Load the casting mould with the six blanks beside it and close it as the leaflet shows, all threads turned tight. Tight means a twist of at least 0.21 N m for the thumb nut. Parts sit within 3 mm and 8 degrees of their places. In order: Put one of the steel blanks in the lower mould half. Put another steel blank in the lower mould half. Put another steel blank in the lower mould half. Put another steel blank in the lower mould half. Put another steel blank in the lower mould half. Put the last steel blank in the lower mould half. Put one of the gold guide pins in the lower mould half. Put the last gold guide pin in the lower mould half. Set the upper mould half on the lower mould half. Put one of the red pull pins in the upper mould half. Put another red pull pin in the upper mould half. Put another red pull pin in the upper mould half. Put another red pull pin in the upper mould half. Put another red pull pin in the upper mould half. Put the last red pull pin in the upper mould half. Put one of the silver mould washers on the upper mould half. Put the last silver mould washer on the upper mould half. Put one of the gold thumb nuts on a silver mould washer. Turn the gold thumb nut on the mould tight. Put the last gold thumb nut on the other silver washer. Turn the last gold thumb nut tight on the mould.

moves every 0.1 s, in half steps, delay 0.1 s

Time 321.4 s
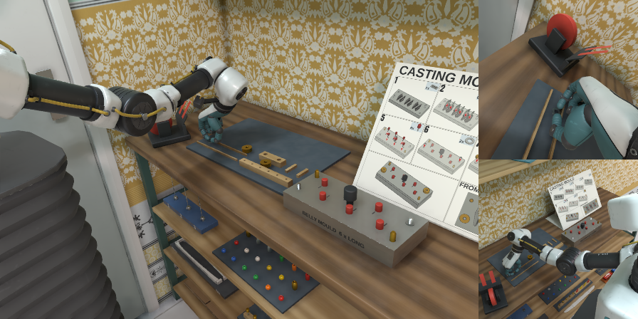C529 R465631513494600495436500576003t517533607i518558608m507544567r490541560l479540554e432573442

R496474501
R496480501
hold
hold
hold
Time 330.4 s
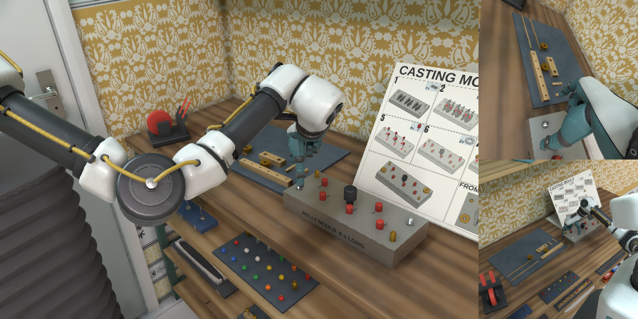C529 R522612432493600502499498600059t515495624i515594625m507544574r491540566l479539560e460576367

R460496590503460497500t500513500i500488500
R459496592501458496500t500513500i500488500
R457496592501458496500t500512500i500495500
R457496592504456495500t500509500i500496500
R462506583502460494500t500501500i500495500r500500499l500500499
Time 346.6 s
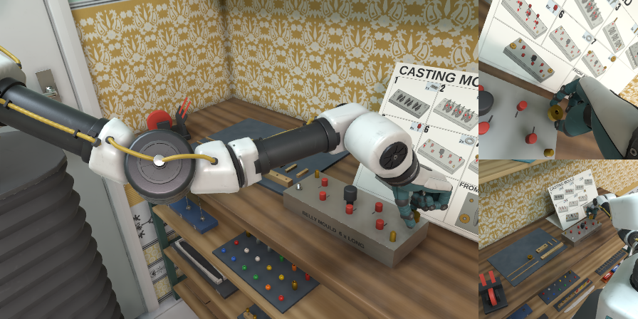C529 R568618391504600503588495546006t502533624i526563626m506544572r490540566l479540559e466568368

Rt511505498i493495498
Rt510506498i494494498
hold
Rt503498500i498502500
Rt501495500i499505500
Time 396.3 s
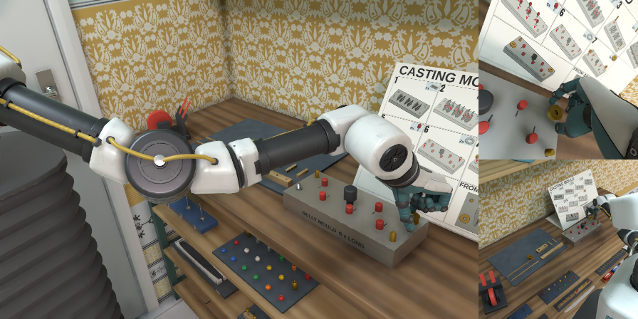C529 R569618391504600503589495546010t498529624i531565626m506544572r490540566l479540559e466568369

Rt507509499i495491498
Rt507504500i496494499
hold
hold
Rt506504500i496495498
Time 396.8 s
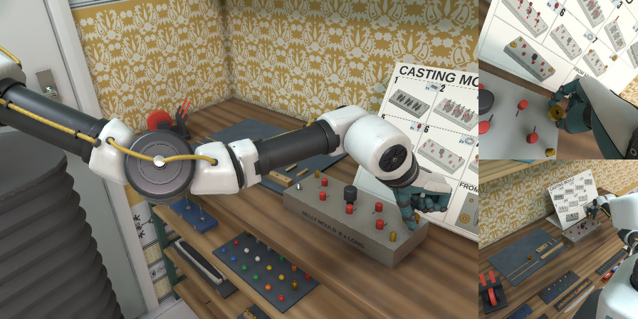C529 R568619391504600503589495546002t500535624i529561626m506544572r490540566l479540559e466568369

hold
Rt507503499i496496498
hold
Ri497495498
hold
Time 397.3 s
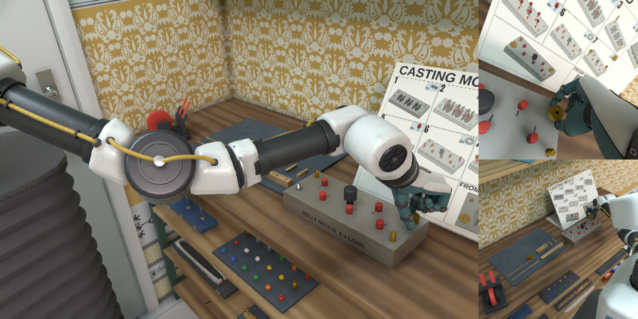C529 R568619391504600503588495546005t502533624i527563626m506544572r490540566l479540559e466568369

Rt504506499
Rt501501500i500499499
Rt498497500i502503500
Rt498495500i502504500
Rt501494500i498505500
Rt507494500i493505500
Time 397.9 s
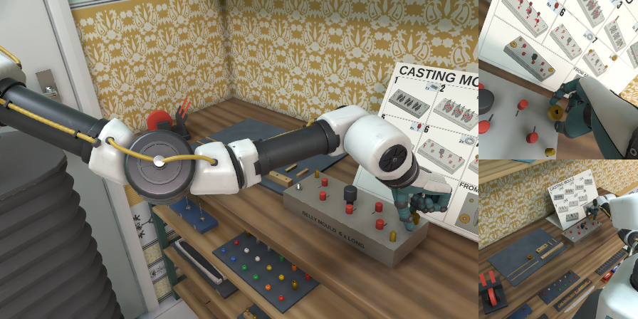C529 R568619391504600503588495546011t501529624i528567625m506544572r490540566l479540559e466568368

Rt512495500i489504500
Rt511497500i490503500
Rt499500500i500499500
Rt502499501i498500500m500500502l500500501
Rt503498501
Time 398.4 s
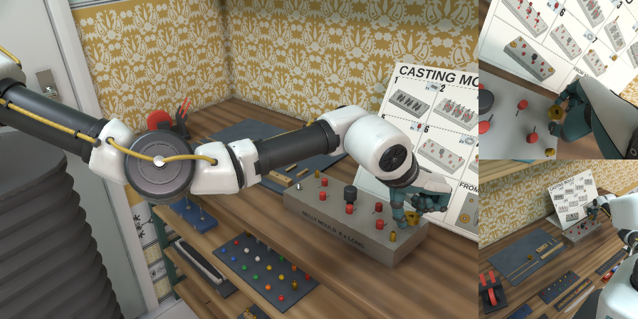C529 R568619391504600503589495546019t510524624i519571626m506544572r490540566l479540559e466568369

Rt505506500i497497500l500499501
Ri499496500
Ri499495500
Rt500501500i500498500
Rt500505499i500494499m500500499r500500499l501500499
Rt500506498i501493498m500500497r500500497l501500497
Rt501508498i501492498
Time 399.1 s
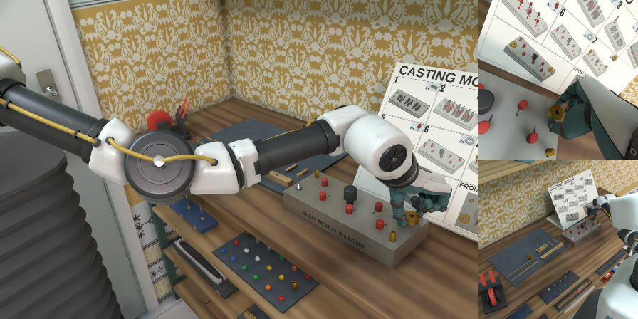C529 R568619391504600503589495546014t515528624i515569626m506544573r490540565l479539559e466568369

Rm500500497r500500497l501500497
Rt500507499m500500497r500500497l500500497
Rm500500497
Rm500500497r500501498l500501498
hold
Rm500501498r499501498l500501499
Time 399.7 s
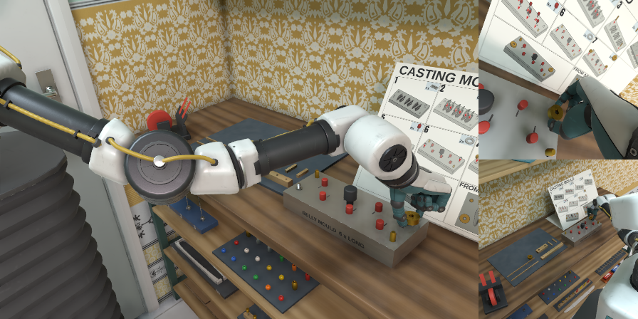C529 R568619391504600503589495546013t515528625i515568625m507544567r491540560l479539554e466568369

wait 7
Rt500503499i500497499m500500501r500500501l500500501
Rt500496500i500504500m500500502r500500502l500500502
Rt498495500i502504500m500500503r500499503
Rt492497500i507502500m500500503l501499502
Rt486503500i513498500m500500503r500500502l501499502
Rt484507500i515493500r500500502
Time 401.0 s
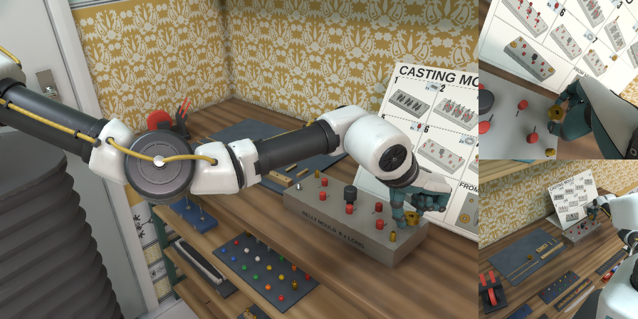C529 R568619391504600503589495546020t512524625i518572625m507545569r490540561l478540556e466568369

Rt490509500i511492500l500500502
Rt498509500i503492500m500500501r500500501
Rt505509500i497492499r500500501
Rt507509499i494491498m500500501
Rt507505500i495495499m500500501r500500501
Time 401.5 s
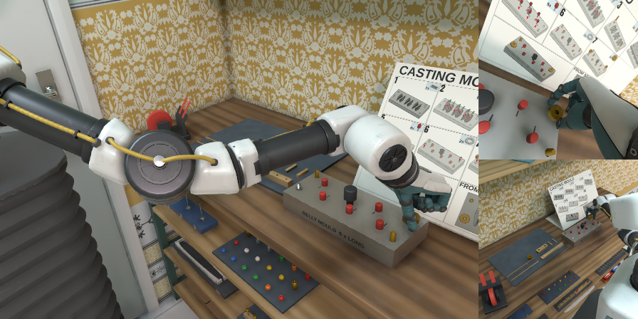C529 R568619391504600503588495546005t498534625i532562626m507545571r490540564l478539558e466568369

Rt507504500
Rt508503499i495496498
Rt510503499i494497498m500500501
Rt511503499i492497498l501500501
Rt512504499i492496498
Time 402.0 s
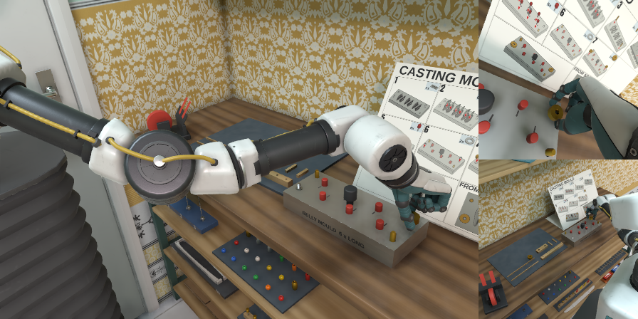C529 R568619391504600503588495546007t503532625i527564626m506545572r490540565l478539558e466568369

Rt511505498i492495498
Rt510507498i494494498
Rt508507498
Rt504499500i498501500
Rt502496500i498504500
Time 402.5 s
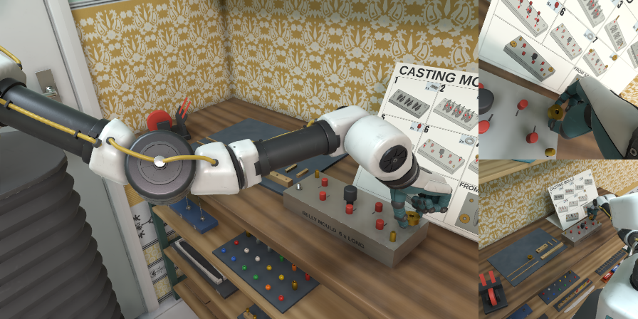C529 R568619391504600503588495546013t515529625i516568625m507545573r490540565l479539559e466568368

R496494501t501495500i499505500
Rt495497500i504503500r500500501
Rt487501500i511499500
Rt483506500i516494500
Rt485508499i514492500
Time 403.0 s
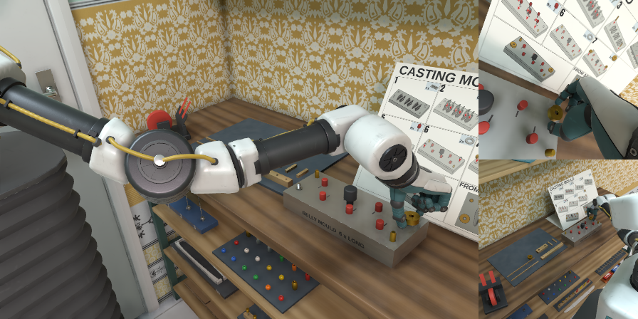C529 R569619391504600503588495546019t511524625i520572626m507545573r490540565l479539559e466568369

Rt494509500i507492500
Rt502509500i499492499
Rt507509500i495491499
Rt507506500i495494499
Rt507504500
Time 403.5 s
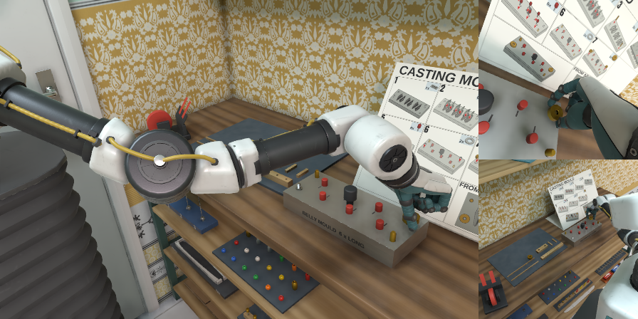C529 R569619391504600503589495546002t500535625i531560625m507545573r490540566l479539559e466568369

Rt507503499i495497498
Rt508503499i494497498
Rt510502499i494498498
Rt511503499i493497499
Rt512504498i493496498
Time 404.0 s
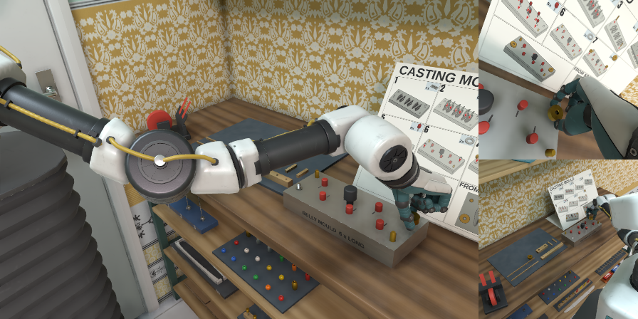C529 R569619391504600503588495546007t504532625i525564625m507545573r490540566l479539559e466568369

Rt511506498i493495498
Rt509507498i495494498
Rt505499500i496501500
Rt504497500i498504500
Rt503495500i499506500
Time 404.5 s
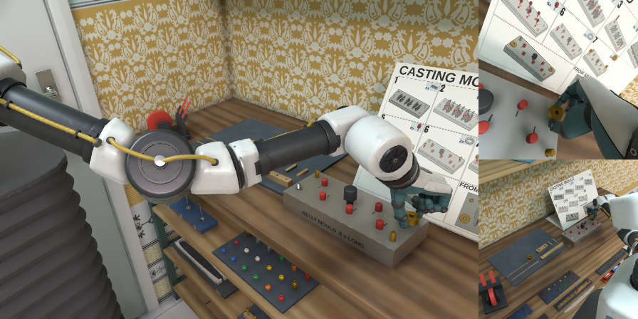C529 R569619391504600503588495546013t515528625i515567625m507545573r490540566l479539559e466568369

Rt498496500i502504500
Rt490499500i508501500
Rt484504500i515496500
Rt483508500i516492500
Rt490509500i510492500
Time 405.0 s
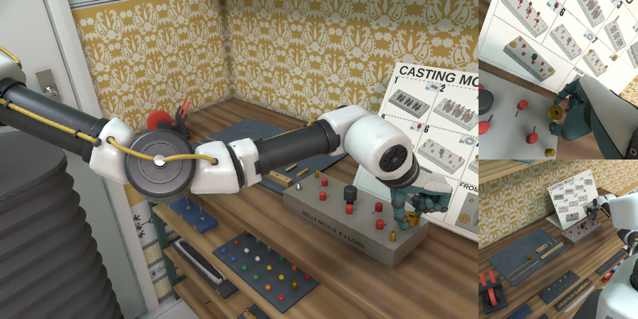C529 R569619391504600503589495546020t510524625i520572625m507545573r490540566l479539559e466568369

Rt498509499i501492499
Rt505510500i495492499
Rt507509499i494492498
Rt507504500i496495499
Rt507503500i496496499
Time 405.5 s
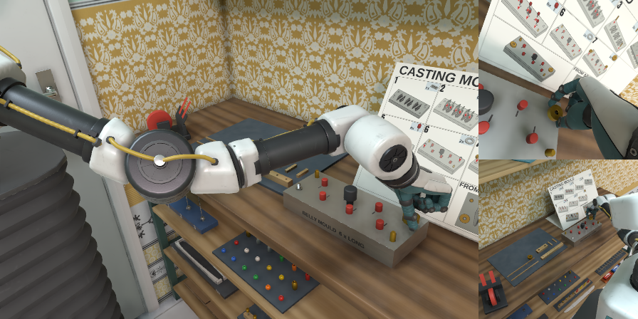C529 R569619391504600503589495546002t499536625i530561625m507545573r490540566l479539559e466568369

Rt508502500i495497499
Rt510502499i494497498
Rt511502499i493498498
Rt512504498i493497498
Rt512505499i493496499
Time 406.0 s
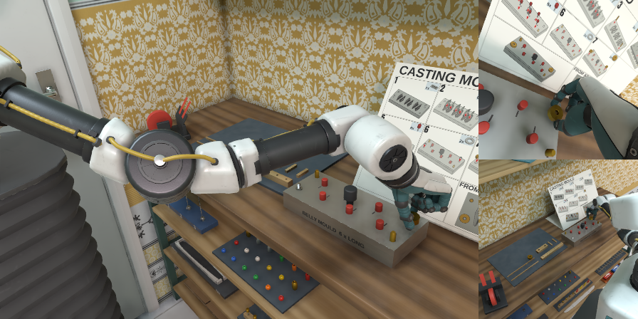C529 R569619391504600503588495546008t504531624i524564625m507545573r490540566l479539559e466568369

Rt511506499i494495499
Rt510507499
Rt506498500i498502500
Rt505495500i499505500
Rt502495500i499505500
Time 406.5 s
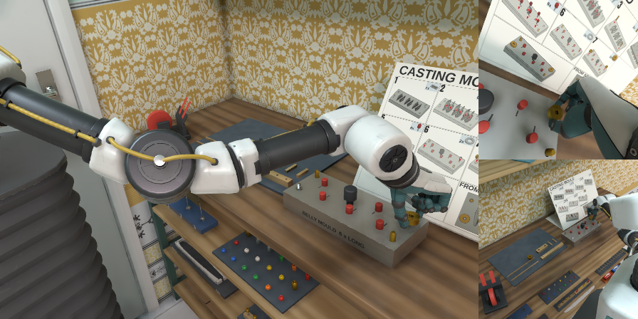C529 R568619391504600503588495547013t514528625i515568626m507545573r490540566l479539559e466568369

Rt494497500i505503500
Rt486502500i512498500
Rt482507500i516493500
Rt487509499i513491499
Rt495509499i505492499
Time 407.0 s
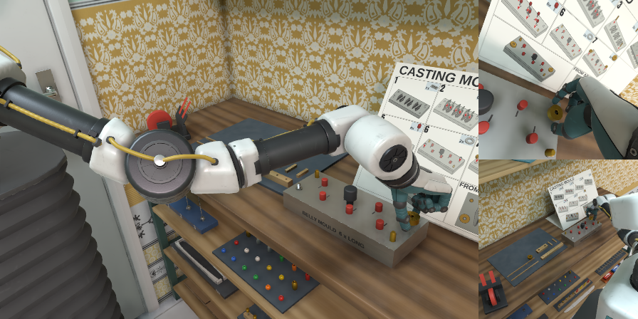C529 R569619391504600503588495546018t506525625i524571626m507545573r490540566l479539559e466568369

Rt503509500i498492499
Rt507509500i495492499
Rt508505500i496495499
Ri496496499
Rt508502500i495497499
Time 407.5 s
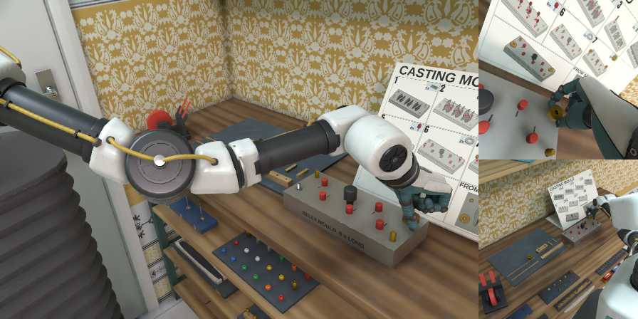C529 R569619391504600503589495546002t500536625i530560625m507545573r490540566l479539559e466568369

Rt509502499i494497498
Rt511502499i493498498
Rt512502499i492498498
Rt513503499i492497499
Rt513505499i493495499
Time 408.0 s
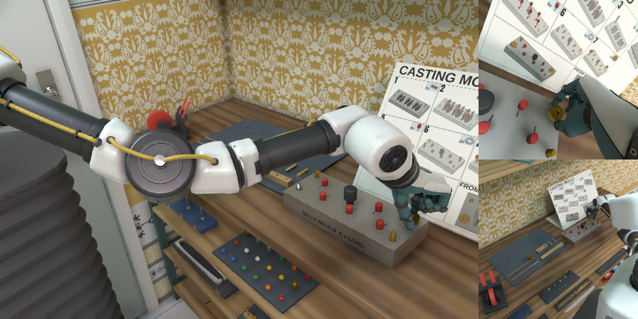C529 R569619392504600503588495547008t504531624i523565625m507545573r490540566l479539559e466568369

Rt513506499
Rt508505499i498494499
Rt506500499i499499499
Rt506495500i499504500
Rt506494501i499506500
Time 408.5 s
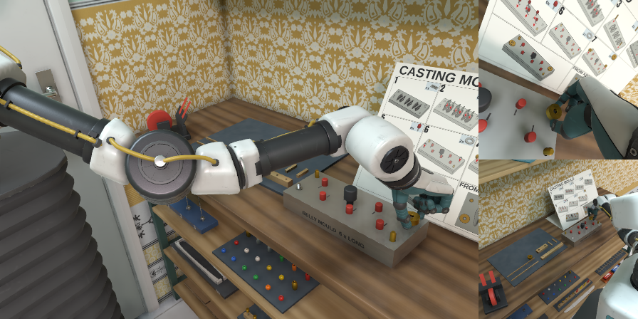C529 R569619391504600503588495546012t511529624i515567626m507545573r490540566l479539559e466568369

Rt503496500
Rt500498500
Rt499499500i501501500
Rt498500500i501500500
Rt500499500i500499500
Rt499499500i500499500m500499501
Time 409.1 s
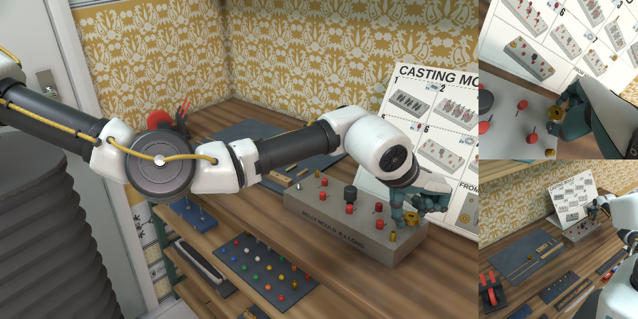C529 R569619391504600503588495546021t516523624i515573626m507545573r490540566l479539559e466568369

Ri500499500
Rt499505500i500494500
hold
Rt500505500i500494500
Rt500504500i500498500
Rt500505499i501493498
Rt502517495i503481494m500500498r500501498l500500498
Rt503529489i505470488m500500497r500500497
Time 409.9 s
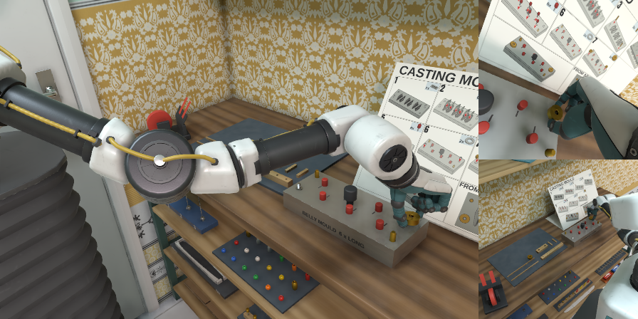C529 R569619391504600503589495546013t515528625i515567626m507544574r490540566l479539559e466568369

Rt503532487i506467486m500500497r500500497l501500497
Ri505467485m500500497r500500497
Rm500500497r500500497l501501498
Rm500500497r500500497l500500498
Rm500500497r500500497l500500498
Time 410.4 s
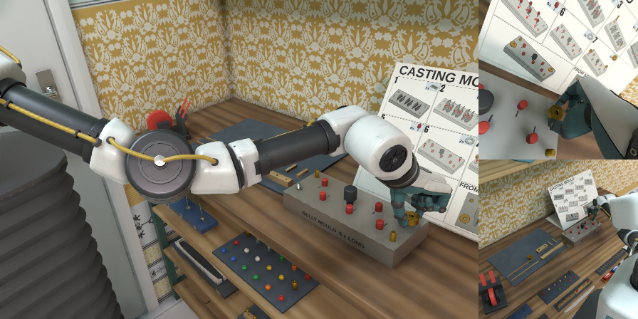C529 R569619391504600503589495546011t515529624i515566625m507544569r490540561l479540556e466568369

hold
Rm500500497r500501498l500501498
hold
R494494500500506500500m500500497r500501498l500501498
R494494500500516500500
R496494501501524498500
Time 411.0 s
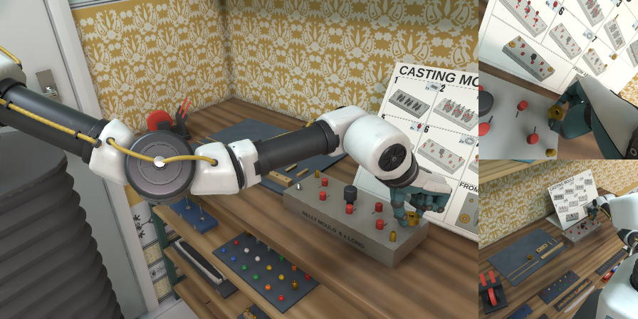C529 R568619391504600503590495543010t515530624i515566625m507544564r490541557l479541552e465568369

R496494499501528498500t505531487m500501499r499501499l500501499
R496494499500528500500
R496494499500528500500
R496494499500528500500
R495494496500528500500t510532487r500501500
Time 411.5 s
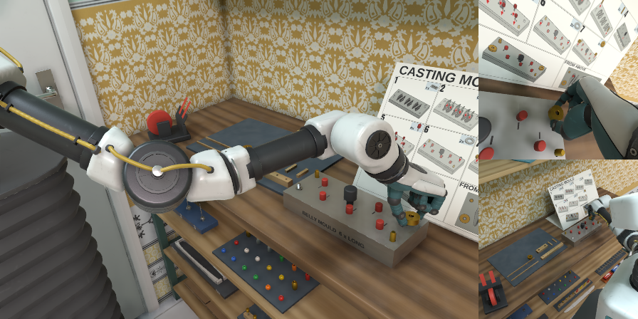C529 R568619392505600502597495522011t511530624i516565625m507545562r490542556l478542551e463572369

R495494496498530499500
R495494496498530499500
R494494498500528500500
R494494498500528500500t512531486i505468486
R494494498500526500500
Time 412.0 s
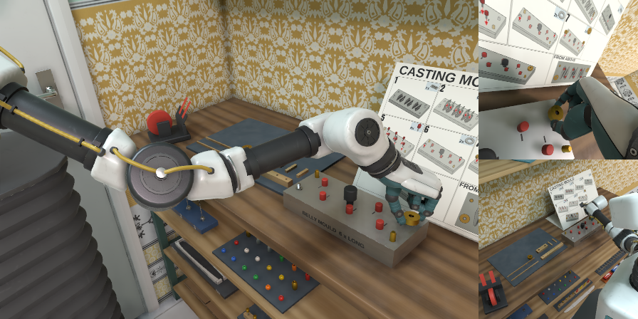C529 R569619392505600501600495494010t510530624i516565625m507545562r490543556l478542551e462575373

R494494498498518499500
R494494498498512499500t513531487
R494494498500512500500
R494494498500510500500t514531487
R494494498500510500500
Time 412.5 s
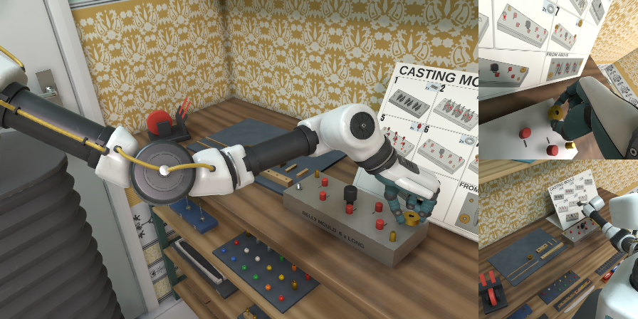C529 R569619392506600500598494480010t510530623i517565625m507545562r490543556l478542551e462575377

R494494498499510502500t515532486
R494494498499510502500
R494494498500510500500
R494494500500512500500
R496494501500512500500t514532486
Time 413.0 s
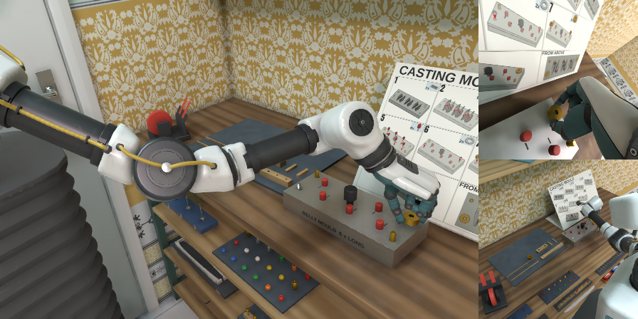C529 R568619391505600499596495471010t512530624i517565625m507545562r490543556l478542551e463575380

R496494501500510500500
R494494500500508500500t515532486
hold
R496494501
hold
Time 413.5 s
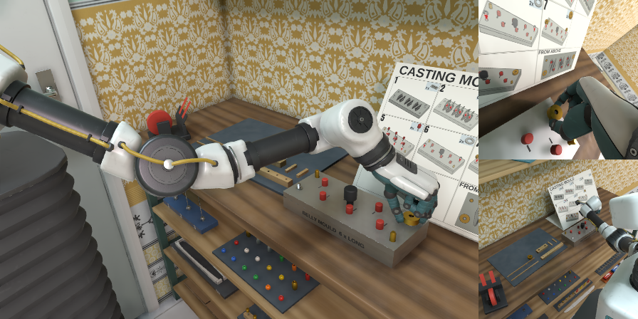C529 R568619391505600499594495466011t513529624i517565625m507545562r490543556l478542551e463575382

hold
Rt508519494i501482494
Rt500502500i500498500
Rt500498500i501502500
Rt501496500i501503500
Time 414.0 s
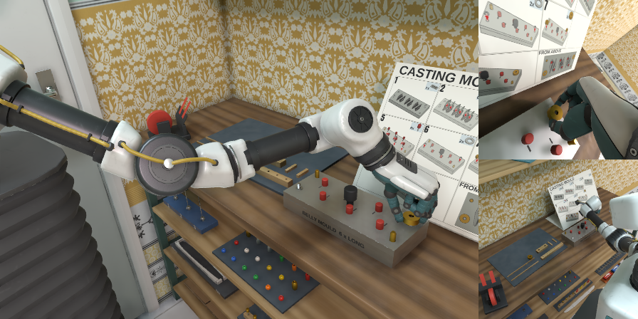C529 R568619392505600499594495466013t513528624i516567626m507545562r490543556l478542551e463575382

Rt501493500i500506500m500499502r500499502l500499501
Rt501494500i498506500m500499506r500499504l500498504
Ri498502500l501497504
R496496499t501499500m499500506r500499506l501499505
Rm499500506
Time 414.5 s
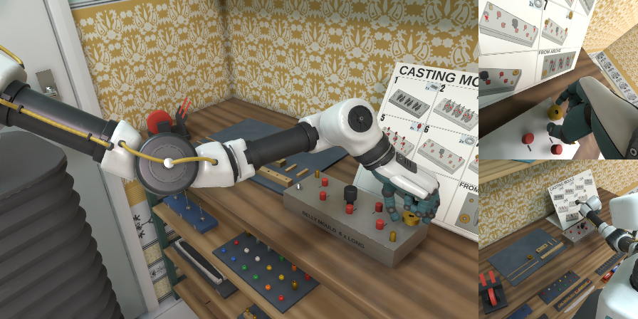C529 R568619391505600499594495465022t514521624i515573626m507544568r490541560l478539554e463575382

Rr500499505l500500503
Rr500500502
Rm500500502r500500502l500500502
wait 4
R497494497
hold
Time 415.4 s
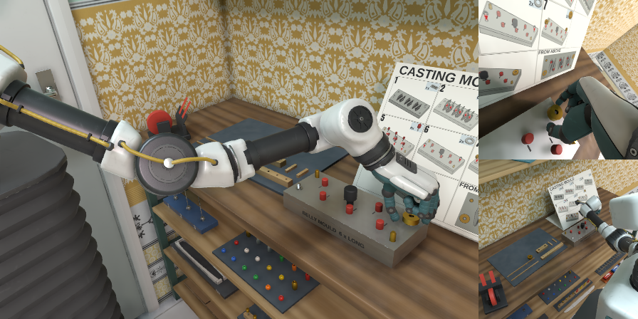C529 R568619391505600499594495465022t515521624i515572626m506543574r490540566l478539559e463575382

R496496499
hold
R496496501500498500500
R496494501500480500500
R496494499500458500500
R497496497500446500500
R496496499500444500500
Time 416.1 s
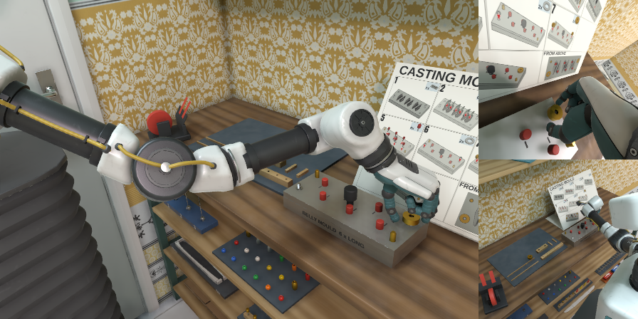C529 R568619391505600499597495475022t515521624i515572626m506543574r490540566l478539559e463575378

R498494499500446500500
R498494499501446498500
R496496499502446499500
R494496498500448500500
R496494499500464500500
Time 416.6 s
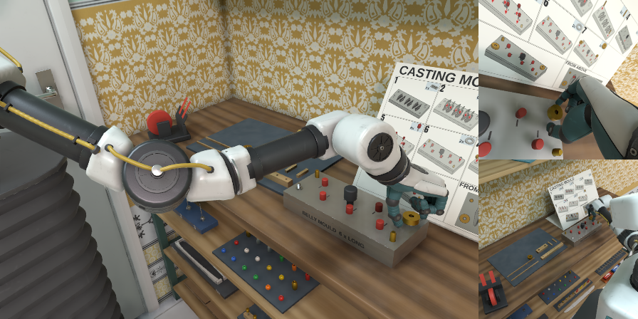C529 R569619391505600502595495531022t515521624i515572626m506543574r490540566l478539559e464571368

R496494501
hold
R496496501500500500500
hold
hold
